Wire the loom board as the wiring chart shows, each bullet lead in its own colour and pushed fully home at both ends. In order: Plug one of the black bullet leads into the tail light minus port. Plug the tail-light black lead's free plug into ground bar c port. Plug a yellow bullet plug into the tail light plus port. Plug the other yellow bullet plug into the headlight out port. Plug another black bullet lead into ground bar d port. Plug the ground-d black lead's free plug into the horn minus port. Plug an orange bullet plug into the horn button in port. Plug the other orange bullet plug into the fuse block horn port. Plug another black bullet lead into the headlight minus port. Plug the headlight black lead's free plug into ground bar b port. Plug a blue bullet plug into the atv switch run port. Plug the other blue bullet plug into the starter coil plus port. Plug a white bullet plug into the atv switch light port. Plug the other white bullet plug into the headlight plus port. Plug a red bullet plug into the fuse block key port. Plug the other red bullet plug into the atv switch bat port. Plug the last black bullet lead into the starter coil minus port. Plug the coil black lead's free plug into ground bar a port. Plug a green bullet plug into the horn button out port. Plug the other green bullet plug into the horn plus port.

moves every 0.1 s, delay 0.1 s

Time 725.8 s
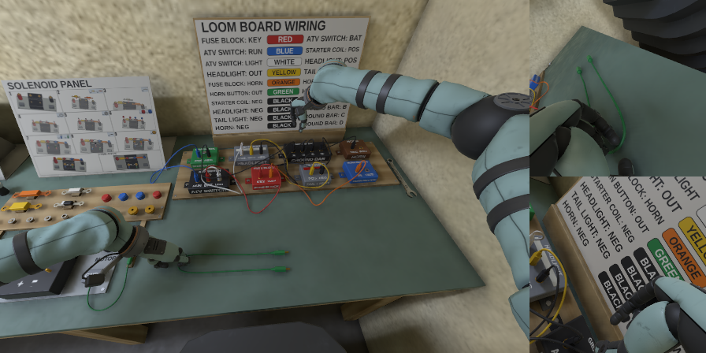C548 R531598390505600502458500591012t513522605i512557605m505536562e586544311 L449637297496600500401496491010t514477590i514444593m506464562e376573250 E495543

L504474499i500500499
L503472499
L501473499
L500483499
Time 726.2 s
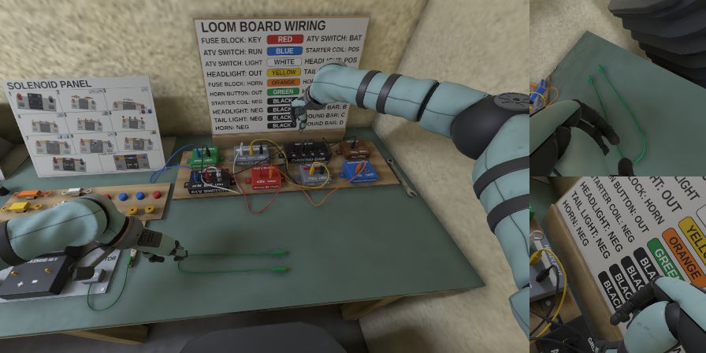C548 R531598390505600502458500591012t513522605i512557605m505536562e586544311 L450626297496600500401496491010t514477590i514444592m506464562e375567251 E495543

L500494499
hold
hold
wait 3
L502498499
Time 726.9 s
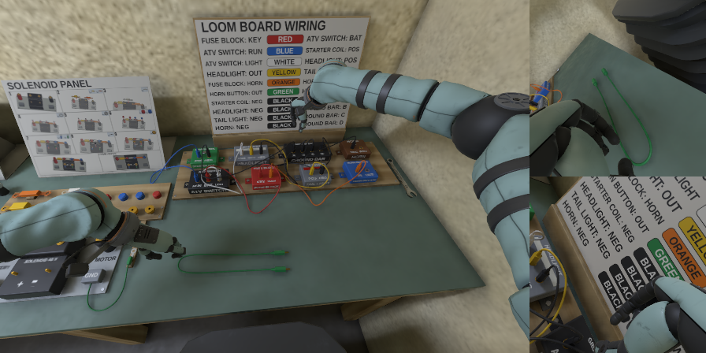C548 R531598390505600502458500591012t513522605i512557605m505536562e586544311 L450624297496600500401496491010t514477590i514444592m506464562e374564251 E495543

hold
L501499499
hold
hold
L503487499501508499500
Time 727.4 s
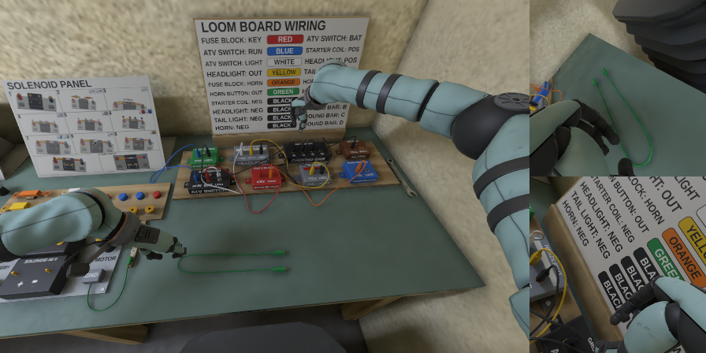C548 R531598390505600502458500591012t513522605i512557605m505536562e586544311 L450624297496600500401496491010t514477590i514444592m506464562e374564251 E495543

L506476499501516498500
L510474500501518498500
L515477501502518498500
L519482502502519498500
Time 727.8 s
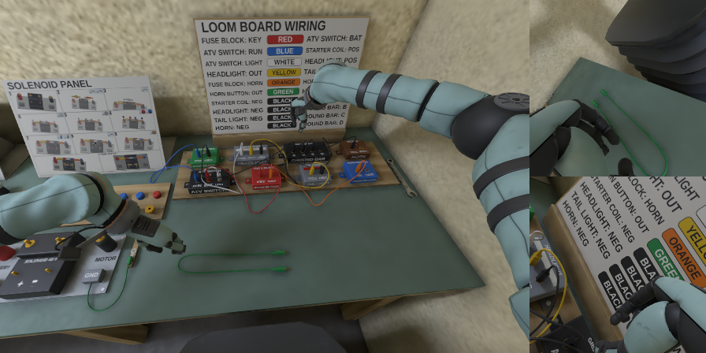C548 R531598390505600502458500591012t513522605i512557605m505536562e586544311 L453615297499600502401498513010t514477590i514444592m506464562e376562255 E495543

L523485502501519498500
L527488502501518498500
L530491502502518498500
L532493502502518498500
